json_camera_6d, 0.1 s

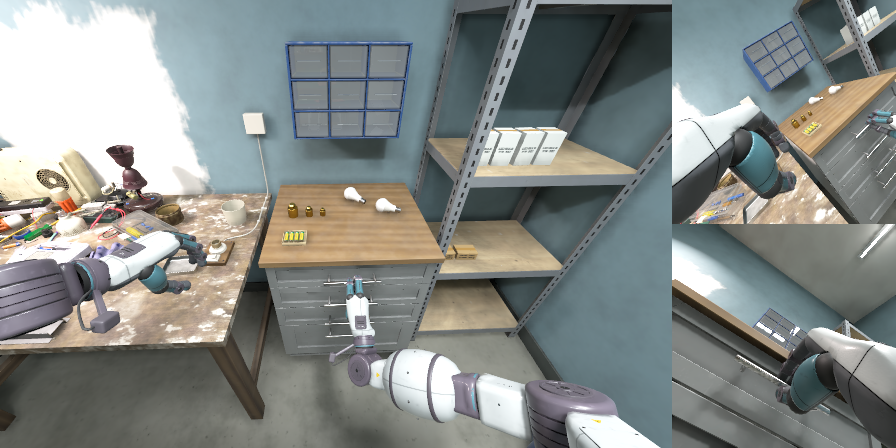R 55 209 864, -4 -49 87, -1 -87 -49, 6, tips 21 47 152, 29 73 155, 6 74 154. L -321 106 556, 12 49 87, -26 86 -45, 36, tips 22 -30 153, 30 -86 154, 6 -87 154. Base. Head 0 37. Camera 1403, 0 -80 -60
{"right": {"position": [0.055, 0.209, 0.864], "rotation": [-0.999, 0.034, -0.031, -0.014, -0.873, -0.487], "gripper": 0.006, "thumb": [0.021, 0.047, 0.152], "index": [0.029, 0.073, 0.155], "middle": [0.006, 0.074, 0.154]}, "left": {"position": [-0.321, 0.106, 0.556], "rotation": [0.957, 0.177, -0.228, -0.264, 0.855, -0.446], "gripper": 0.036, "thumb": [0.022, -0.030, 0.153], "index": [0.030, -0.086, 0.154], "middle": [0.006, -0.087, 0.154]}, "base": [0.000, 0.000, 0.000], "head": [0.000, 0.648]}

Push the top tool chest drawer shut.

{"right": {"position": [0.055, 0.209, 0.865], "rotation": [-0.999, 0.035, -0.030, -0.017, -0.874, -0.485], "gripper": 0.000, "thumb": [0.023, 0.063, 0.146], "index": [0.029, 0.057, 0.149], "middle": [0.006, 0.069, 0.152]}, "left": {"position": [-0.321, 0.106, 0.556], "rotation": [0.957, 0.177, -0.228, -0.264, 0.855, -0.446], "gripper": 0.036, "thumb": [0.022, -0.030, 0.153], "index": [0.030, -0.086, 0.154], "middle": [0.005, -0.087, 0.154]}, "base": [0.000, 0.000, 0.000], "head": [0.000, 0.648]}
